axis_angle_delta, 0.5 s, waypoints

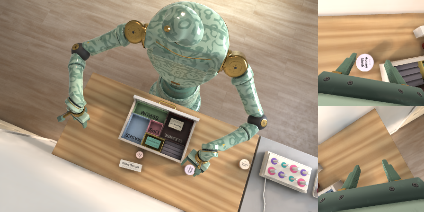R 561 -401 938, 33 -11 -94, -32 -95 0, 59. L 585 228 868, 52 -21 -83, -37 -93 0, 75. Base. Camera 609 74 2094, -23 -9 -97, -35 94 -1

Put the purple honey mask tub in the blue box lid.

right position: 0.0 0.0 0.0
left position: 0.3 1.1 -0.3; rotation: -0.35 -0.50 -0.80 1.0
base: 0.0 0.0 0.0
